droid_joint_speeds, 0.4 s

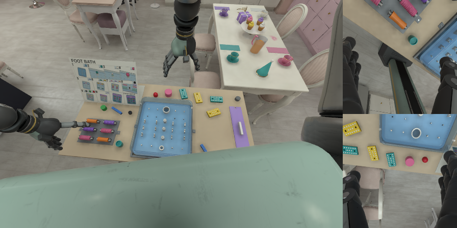R joints 122 19 -120 95 -69 28 73, 550 -105 383, 0 0 -100, 0 100 0, 126, tips 0 -75 145, 23 74 147, 0 74 147, -23 74 147. L joints 29 99 -43 128 -63 5 -123, 350 410 247, 9 -20 -98, 42 -88 22, 126, tips 0 76 145, 23 -74 147, 0 -74 147, -23 -74 147. Torso joints 856. Base. Camera 118 -5 783, 46 -6 -88, -12 -99 0

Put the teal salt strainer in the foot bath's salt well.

[-0.01, 0.00, 0.00, 0.00, 0.00, -0.01, 0.00, 0.00, 0.000, 0.000, 0.000, 0.000, 0.000, 0.000, 0.000, 0.000, 0.000, 0.000, 0.000, 0.000, 0.28, -0.41, -0.40, 0.03, -0.05, -0.21, -0.05, 0.00, 0.000, 0.000, 0.000, 0.000, 0.000, 0.000, 0.000, 0.000, 0.000, 0.000, 0.000, 0.000, 0.004, 0.000, 0.000, 0.000]
